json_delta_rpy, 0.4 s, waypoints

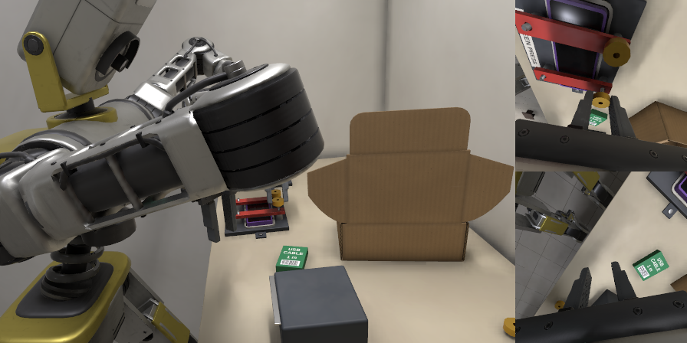R 240 -20 112, 0 0 -100, 62 79 0, 32. L 342 196 63, 2 -44 -90, 100 5 0, 25. Base. Camera 333 -579 423, -4 94 -35, 100 1 -9

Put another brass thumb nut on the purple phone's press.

{"right": {"position": {"x": 0.0, "y": -0.1, "z": 0.0}}, "left": {"position": {"x": 0.2, "y": 0.5, "z": -7.3}, "rotation": {"roll": 0.1, "pitch": 0.0, "yaw": 0.0}, "grip": 0.16}}
